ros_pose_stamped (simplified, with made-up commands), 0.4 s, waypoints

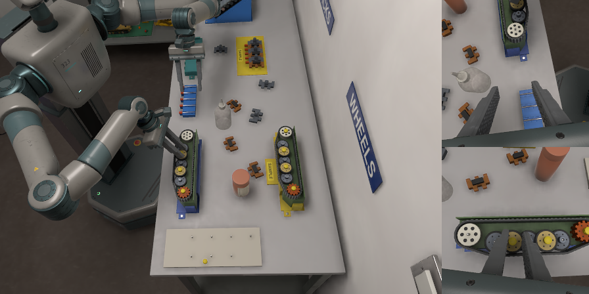R 572 -80 124, 41 14 -90, 32 -95 0, 25. L 478 164 174, 20 -38 -90, -89 -47 0, 60. Base. Camera 1045 -542 1122, -30 45 -84, 88 46 -6
right_pose: {position: {x: 0.5715, y: -0.0801, z: 0.1240}, orientation: {x: -0.962, y: -0.155, z: -0.220, w: 0.038}}
right_gripper: {position: 0.0246}
left_pose: {position: {x: 0.4783, y: 0.1642, z: 0.1744}, orientation: {x: 0.835, y: -0.504, z: 0.186, w: 0.114}}
left_gripper: {position: 0.0601}
base: {forward: 0.0000, left: 0.0000, turn_left: 0.000}

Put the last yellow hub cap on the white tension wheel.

right_pose: {position: {x: 0.6772, y: -0.2012, z: 0.1412}, orientation: {x: -0.936, y: -0.266, z: -0.221, w: 0.065}}
left_pose: {position: {x: 0.4781, y: 0.1636, z: 0.1741}, orientation: {x: 0.836, y: -0.504, z: 0.186, w: 0.113}}
base: {forward: 0.0001, left: 0.0000, turn_left: 0.000}
